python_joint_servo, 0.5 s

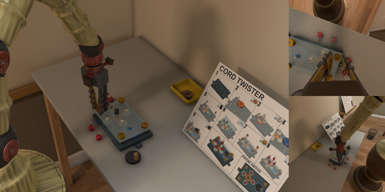R joints -38 14 37 98 -1 30 -166, 437 313 69, 1 0 -100, -41 91 0, 32. Torso joints 247. Base. Camera 42 -740 1034, 38 67 -64, 87 -50 -1
arm.servo_j([-0.659, 0.251, 0.646, 1.704, -0.010, 0.526, -2.893])
arm.gripper.move(0.032)
torso.move(0.247)
base.move(0.000, 0.000, 0.000)

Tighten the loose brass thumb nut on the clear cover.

arm.gripper.move(0.000)
